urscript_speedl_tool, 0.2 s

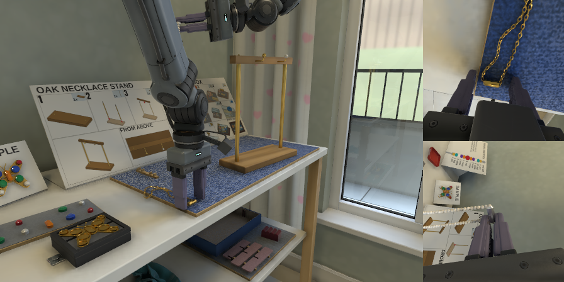R -75 -102 743, -96 14 -22, -14 -99 -3, 9. L -48 283 610, 0 100 1, 60 -1 80, 54. Base. Camera 1108, 0 24 97, 100 0 0

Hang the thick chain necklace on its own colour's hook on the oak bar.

speedl(in_tool([0.000, 0.000, 0.000, 0.00, 0.00, 0.00]), a=5) # right
rq_move(255) # right
speedl(in_tool([0.001, 0.001, 0.015, 0.00, 0.00, 0.00]), a=5) # left
rq_move(109) # left
set_base([0.000, 0.000, 0.00])
